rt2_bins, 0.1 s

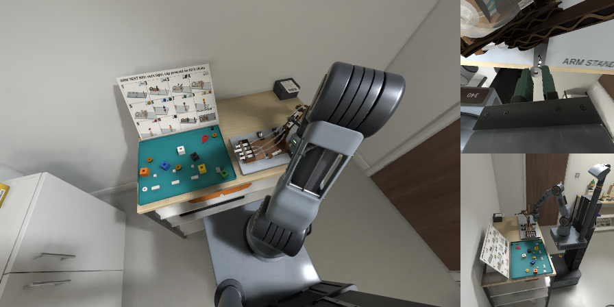R 331 -262 88, 0 1 -100, 24 -97 -1, 19. Base. Camera 9 144 682, 54 -17 -82, -30 -95 0

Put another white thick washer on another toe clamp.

0 129 127 127 128 128 128 254 128 128 128
